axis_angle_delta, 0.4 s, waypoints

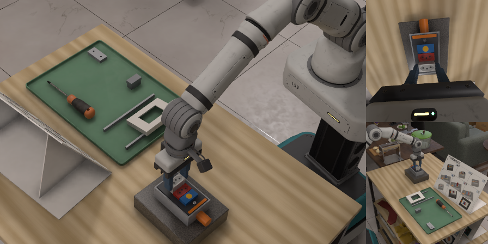R 709 67 122, 0 0 -100, 99 12 0, 42. Camera 1292 722 1320, -44 -49 -75, -79 61 6

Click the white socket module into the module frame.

position: 0.0 -0.1 -0.9; rotation: -0.67 0.07 0.74 0.1; gripper: 3.2
